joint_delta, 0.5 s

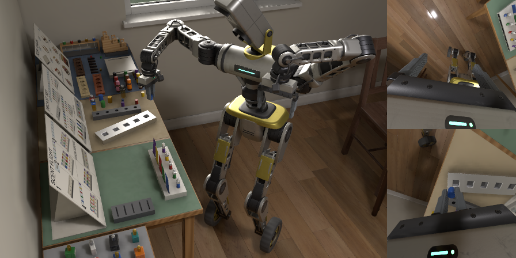R joints 90 120 -94 133 -93 88 -76, 200 -447 947, -1 0 -100, 100 -3 -1, 17. L joints -16 137 44 111 138 -90 45, 337 222 1190, 0 0 -100, 0 -100 0, 110. Torso joints 418. Base. Camera 1532 627 2015, -68 -43 -60, -53 85 0

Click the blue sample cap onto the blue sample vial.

R500224500503504496779483 B500500500
